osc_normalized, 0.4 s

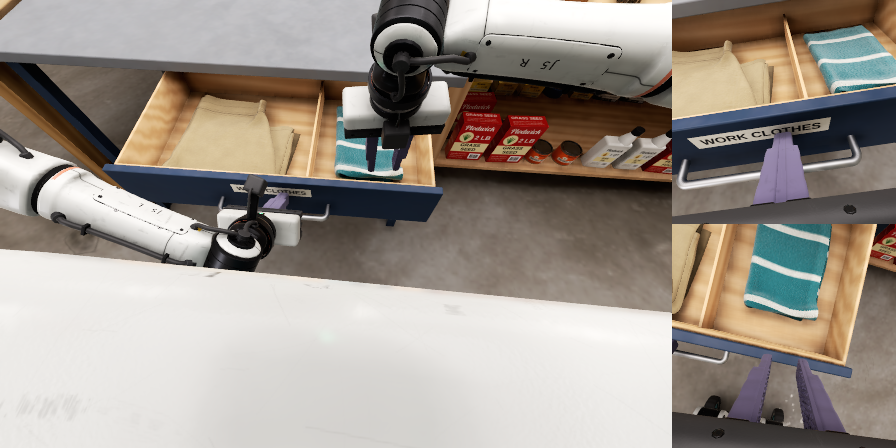R 468 -45 893, 21 -5 -98, 10 -99 7, 32. L 443 150 779, 76 0 -65, 0 -100 1, 0. Base. Head 6 63. Camera 133 6 1296, 45 4 -89, 10 -100 0

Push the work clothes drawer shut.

[0.000, 0.000, 0.000, 0.000, 0.000, 0.000, 0.50, 0.366, -0.002, -0.003, 0.000, 0.000, 0.000, 1.00, 0.000, 0.000, 0.000, 0.000, 0.000]
